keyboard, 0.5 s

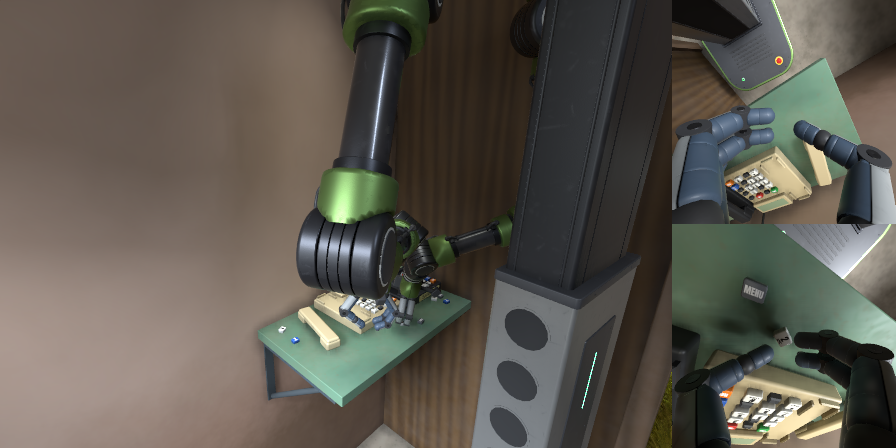R 190 577 898, -17 98 -2, -19 -5 -98, 20, tips 0 -19 129, 12 18 130, -12 18 131. L 74 464 692, 0 100 0, -100 0 -10, 18, tips 0 18 130, 12 -17 131, -12 -17 131. Base. Camera 1392, 0 30 95, 100 0 0

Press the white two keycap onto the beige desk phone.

R> f4 x17 thumb 0 8 0 index 0 -7 0 middle 0 -7 0
